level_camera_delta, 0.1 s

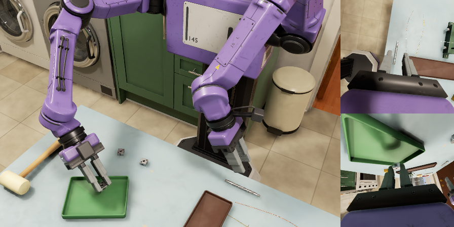R -174 704 495, 50 70 -51, 72 -1 70, 18. L 179 660 528, 43 87 -25, -50 0 -86, 30. Camera 764, 0 68 73, 100 0 0

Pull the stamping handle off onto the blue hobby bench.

R485526495500501501482 L500500500500500500500
